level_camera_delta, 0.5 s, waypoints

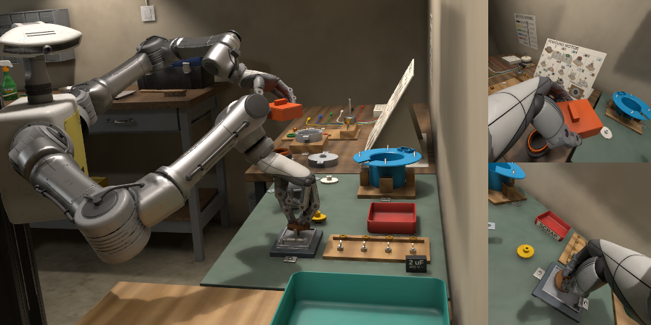R 76 439 1158, 0 100 0, 97 0 -26, 5, tips 17 39 134, 26 60 135, 7 61 136, -11 45 63. L 82 302 1710, 37 74 -55, -83 0 -56, 67, tips 12 -9 134, 26 -92 135, 7 -93 136, -11 -93 131. Camera 496, -2 26 97, 100 8 0

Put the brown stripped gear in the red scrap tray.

R569478519500500500495t501512496i499495498m500494497r500501498 L500500500500500500486t503448485i498531494m500515497r501507499
